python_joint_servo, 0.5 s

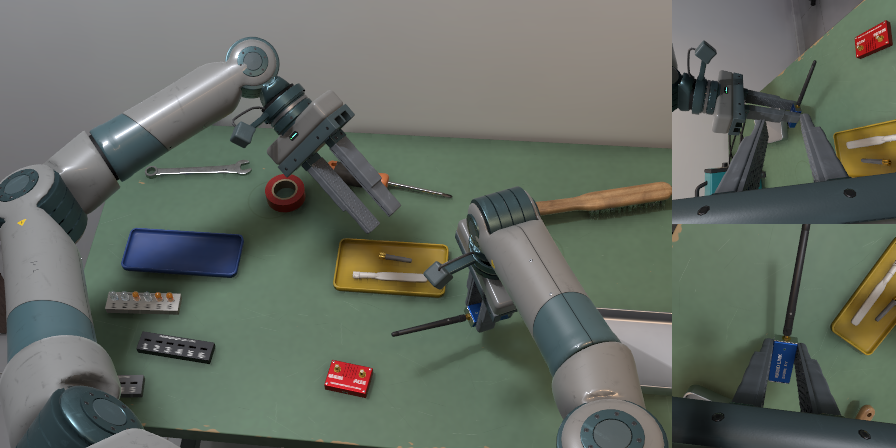R joints 86 -17 -99 53 -87 73 -91, 623 261 71, 3 15 -99, 32 94 15, 27. L joints 38 69 -30 85 131 -82 36, 571 410 191, 12 -86 -50, -44 40 -81, 40. Torso joints 692. Camera 56 -318 1395, 31 50 -81, 79 -61 -8
right.servo_j([1.509, -0.298, -1.726, 0.928, -1.514, 1.275, -1.589])
right.gripper.move(0.027)
left.servo_j([0.660, 1.197, -0.530, 1.483, 2.278, -1.423, 0.621])
left.gripper.move(0.040)
torso.move(0.692)

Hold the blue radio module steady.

right.servo_j([1.521, -0.173, -1.678, 1.121, -1.461, 1.222, -0.759])
right.gripper.move(0.017)
left.servo_j([0.634, 1.178, -0.478, 1.484, 2.250, -1.442, 0.362])
